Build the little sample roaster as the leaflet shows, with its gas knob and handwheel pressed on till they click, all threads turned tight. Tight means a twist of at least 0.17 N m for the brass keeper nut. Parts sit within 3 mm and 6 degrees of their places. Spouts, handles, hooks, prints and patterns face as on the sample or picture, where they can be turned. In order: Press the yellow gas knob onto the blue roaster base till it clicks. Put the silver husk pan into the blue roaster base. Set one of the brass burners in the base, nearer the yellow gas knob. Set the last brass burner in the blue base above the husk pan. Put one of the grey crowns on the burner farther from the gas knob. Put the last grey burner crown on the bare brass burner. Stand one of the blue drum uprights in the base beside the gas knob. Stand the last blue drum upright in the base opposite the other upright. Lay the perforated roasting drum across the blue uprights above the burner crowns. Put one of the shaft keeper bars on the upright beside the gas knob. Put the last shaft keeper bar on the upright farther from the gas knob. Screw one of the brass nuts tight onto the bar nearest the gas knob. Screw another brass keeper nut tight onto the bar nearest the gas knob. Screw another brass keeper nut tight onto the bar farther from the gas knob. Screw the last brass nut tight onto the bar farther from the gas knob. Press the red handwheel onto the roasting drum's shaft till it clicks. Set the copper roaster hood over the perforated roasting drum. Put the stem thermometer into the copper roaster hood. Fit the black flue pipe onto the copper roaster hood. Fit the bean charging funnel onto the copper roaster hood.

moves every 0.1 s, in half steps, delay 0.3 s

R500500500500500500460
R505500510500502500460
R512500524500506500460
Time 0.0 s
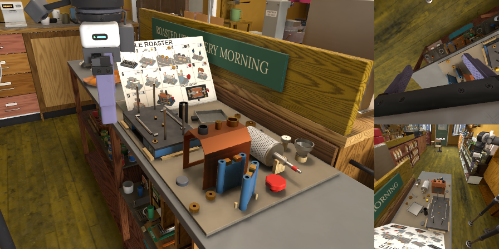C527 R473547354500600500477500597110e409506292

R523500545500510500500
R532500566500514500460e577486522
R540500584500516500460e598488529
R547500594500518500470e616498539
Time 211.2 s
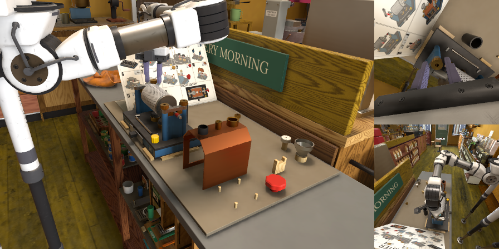C527 R474584494500600500598500478034e515520412

R500500500500428500500
R500500500500470500500
hold
hold
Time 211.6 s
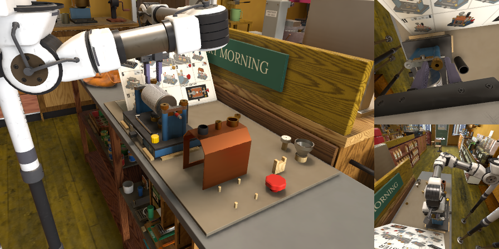C527 R474584494500600500577500564034e515524413

hold
R498500499500544500496
R498500499499586502500
R498500499499608502500
R498500499500608500500
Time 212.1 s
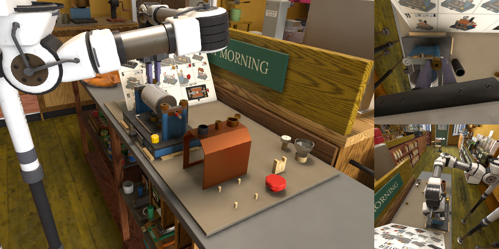C527 R474584494500600500573500568022e515525413

R497500501500610500500
R497500501500606500500
R500500500500470500500
hold
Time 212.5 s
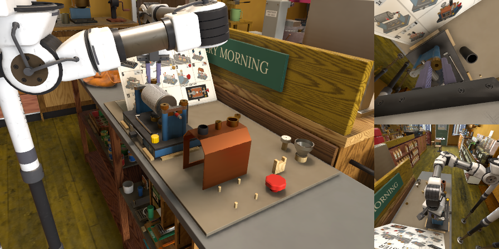C527 R474584494500600500598500520022e515522412

hold
hold
hold
R500500500500506500500
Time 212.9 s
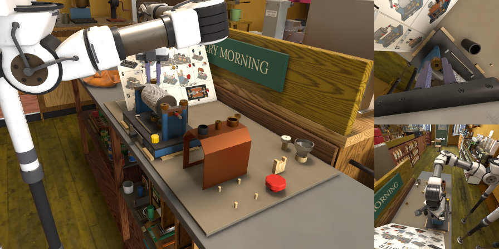C527 R474584494500600500600500500023e515521412

R500500500500514500500
R500500500500520500500
R500500500500522500500
R500500500500516500500
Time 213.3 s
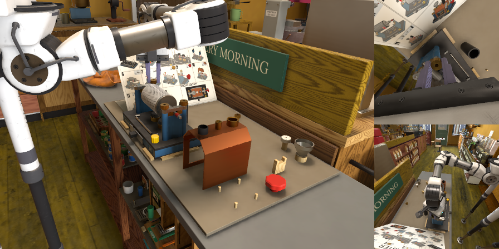C527 R474584494500600500600500504022e515521412

hold
hold
R500500500500502500514
hold
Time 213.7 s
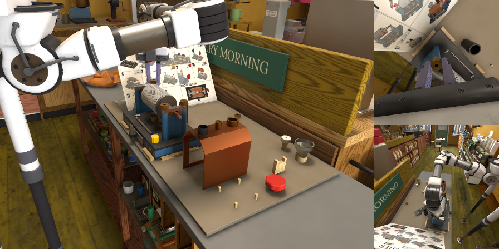C527 R474584494500600500600500493022e515520412

hold
hold
hold
hold
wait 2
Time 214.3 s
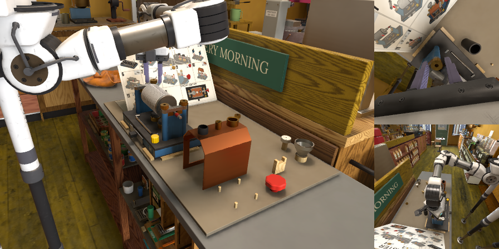C527 R474584494500600500600500492036e515520412

R503484499
R509470499500494500503
R540468501500478500500
R576480504500458500500
R605492506500444500500
R615498508500438500500
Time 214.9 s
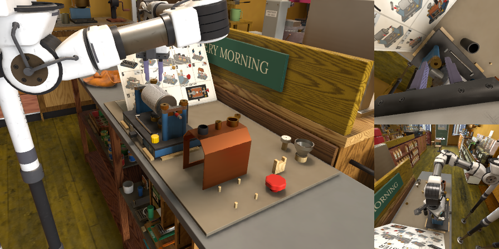C527 R475581494500600500600500493036e515519412

R617500507500436500500
R617502507500434500500
R617502507501434498500
R617502507501434498500
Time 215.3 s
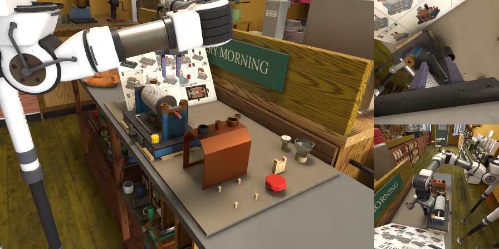C527 R493579495500600500596500527039e516521407

R616502506501434498500
R616504506500434500500
R617508509501434498500
R610520508501432498500
